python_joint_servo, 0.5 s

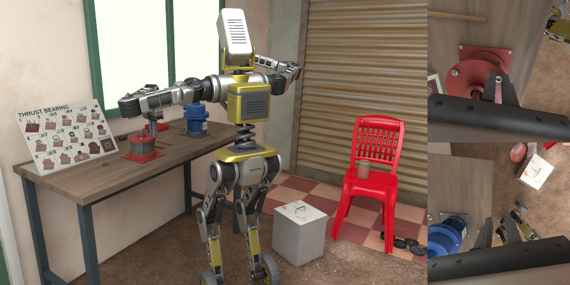R joints 100 55 -81 105 -79 105 94, 419 -250 262, 0 0 -100, -67 -75 0, 24. L joints 120 107 -121 140 -97 95 148, 241 363 125, 0 0 -100, -93 -38 0, 12. Torso joints 401. Base. Camera -1360 750 591, 87 -39 -31, -41 -91 0
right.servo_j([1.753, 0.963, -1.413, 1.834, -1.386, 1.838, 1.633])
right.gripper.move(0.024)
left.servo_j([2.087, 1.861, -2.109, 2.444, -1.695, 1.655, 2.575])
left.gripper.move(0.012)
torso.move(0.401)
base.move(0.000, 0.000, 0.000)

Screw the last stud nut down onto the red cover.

right.servo_j([1.753, 0.962, -1.413, 1.833, -1.386, 1.838, 1.633])
left.servo_j([2.054, 1.857, -2.102, 2.442, -1.706, 1.629, 2.365])
left.gripper.move(0.009)
